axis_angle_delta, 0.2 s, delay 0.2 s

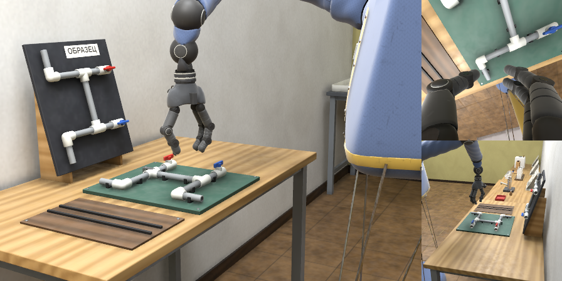R 608 -74 153, -2 1 -100, -68 -74 1, 49, tips 0 -37 176, 15 35 178, -15 36 178. Base. Camera 130 1412 514, 26 -94 -22, -96 -26 -1

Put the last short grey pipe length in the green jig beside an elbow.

position: 1.6 -1.9 1.1; rotation: -0.98 0.16 -0.15 0.3; gripper: 5.0; thumb: 0.0 0.0 0.0; index: 0.0 0.0 0.0; middle: 0.0 0.0 0.0
base: 0.0 0.0 0.0
